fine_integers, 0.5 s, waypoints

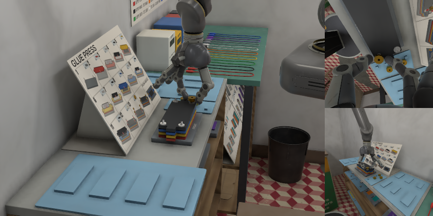R 471 27 81, 0 0 -100, 99 -16 0, 29, tips 0 -27 176, 30 125 157, 0 25 178, -30 125 157. Base. Camera -162 1225 616, 49 -78 -39, -85 -52 -1
47149,2725,8101,-23921,-20361,-49,2936,0,-2723,17584,3034,12506,15653,0,2542,17804,-3034,12459,15712,0,0,0

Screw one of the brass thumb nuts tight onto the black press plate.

47122,2702,8108,-9978,-29808,-42,2954,0,-2708,17577,3034,12540,15657,0,2554,17799,-3034,12419,15745,-10,1,3
